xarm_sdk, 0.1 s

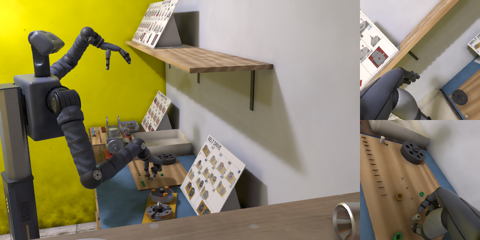R 475 -227 835, 0 0 -100, 97 26 0, 12, tips 15 28 124, 15 67 125, 6 43 74, -10 40 66, -21 39 60. L 470 71 1373, 25 -6 -97, -85 46 -24, 96, tips 15 12 123, 21 -106 124, 4 -106 125, -13 -107 122, -28 -104 102. Camera -460 -1789 1609, 56 79 -26, 81 -58 -1
right.set_servo_cartesian([475.4, -226.9, 835.0, 180.0, -0.1, 105.0])
right.set_gripper_position(109)
right.move_thumb(15.2, 27.7, 124.5)
right.move_index(15.0, 66.8, 125.2)
right.move_middle(5.9, 43.2, 73.7)
right.move_ring(-9.6, 40.1, 65.9)
right.move_little(-21.1, 38.8, 59.7)
left.set_servo_cartesian([469.5, 70.8, 1373.0, -165.8, 3.8, -117.4])
left.set_gripper_position(850)
left.move_thumb(15.1, 12.0, 123.1)
left.move_index(21.1, -105.7, 124.2)
left.move_middle(4.0, -106.3, 125.3)
left.move_ring(-12.5, -106.9, 121.6)
left.move_little(-28.2, -104.4, 102.2)

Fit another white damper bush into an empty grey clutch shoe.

right.set_servo_cartesian([475.4, -226.9, 835.6, 180.0, -0.1, 105.0])
right.set_gripper_position(53)
right.move_thumb(15.2, 32.7, 124.5)
right.move_index(14.9, 62.8, 125.2)
right.move_middle(5.7, 43.3, 73.1)
right.move_ring(-9.7, 40.1, 65.5)
right.move_little(-20.9, 38.7, 59.8)
left.set_servo_cartesian([469.4, 70.9, 1372.9, -165.8, 3.8, -117.4])
